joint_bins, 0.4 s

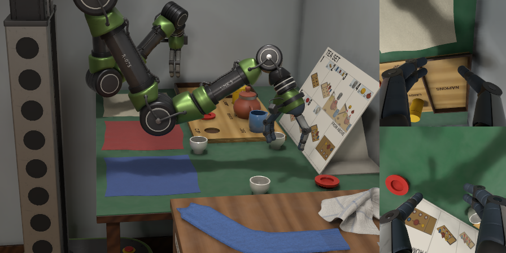R joints 1 19 104 -26 -92 -145, 597 -276 93, 0 0 -100, -72 70 0, 79, tips 0 -48 145, 12 47 147, -12 47 147. L joints 26 -7 139 -32 -103 -142, 341 410 104, 0 0 -100, 18 98 0, 59, tips 0 39 145, 12 -38 147, -12 -38 146. Torso joints 521. Base. Camera 159 -1870 763, 10 93 -36, 100 -10 2

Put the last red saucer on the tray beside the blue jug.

145 156 73 126 150 143 160 128 128 128 128 128 128 128 128 128 128 128 128 128 128 128 120 128 128 128 128 128 128 128 128 128 128 128 128 128
